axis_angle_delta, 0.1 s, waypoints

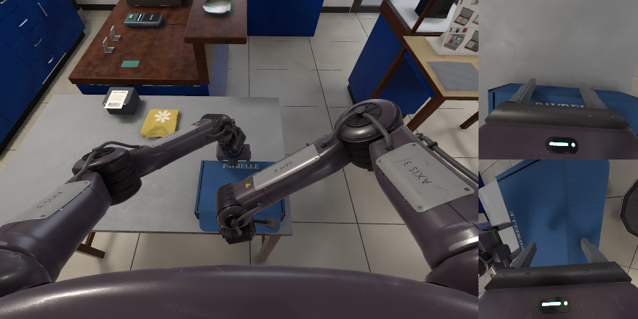R 384 -1 98, 54 -1 -84, -84 3 -54, 91. L 589 19 66, 30 -1 -95, -2 -100 0, 90. Base. Head 0 57. Camera 127 0 790, 54 0 -84, 0 -100 0

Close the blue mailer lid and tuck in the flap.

right position: -0.5 -0.1 1.5; rotation: 0.03 -0.99 -0.12 0.8; gripper: 9.7
left position: -0.3 -0.1 -0.2; rotation: -0.25 0.90 0.36 0.3
base: 0.0 0.0 0.0
head: -0.3 0.0
